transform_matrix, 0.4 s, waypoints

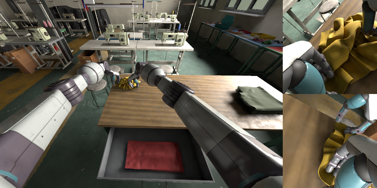R 932 71 834, 3 -18 -98, 37 91 -16, 33, tips 21 32 153, 30 85 155, 6 85 154. L 987 276 834, -11 7 -99, -88 46 13, 35, tips 21 -31 153, 30 -86 155, 5 -86 154. Base. Head 0 45. Camera 183 1 1472, 71 0 -71, 0 -100 0
right matrix: -0.928 0.371 0.026 0.932 0.360 0.915 -0.183 0.071 -0.092 -0.161 -0.983 0.834; gripper: 0.033; thumb: 0.021 0.032 0.153; index: 0.030 0.085 0.155; middle: 0.006 0.085 0.154
left matrix: -0.467 -0.877 -0.113 0.987 -0.884 0.463 0.066 0.276 -0.005 0.130 -0.991 0.834; gripper: 0.035; thumb: 0.021 -0.031 0.153; index: 0.030 -0.086 0.155; middle: 0.005 -0.086 0.154
base: 0.000 0.000 0.000
head: 0.000 0.786

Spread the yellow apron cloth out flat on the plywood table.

right matrix: -0.933 0.358 0.038 0.932 0.358 0.934 -0.022 0.069 -0.043 -0.007 -0.999 0.830; middle: 0.006 0.085 0.155
left matrix: -0.466 -0.885 -0.005 0.985 -0.885 0.466 0.009 0.276 -0.005 0.008 -1.000 0.831; gripper: 0.034; middle: 0.006 -0.086 0.155
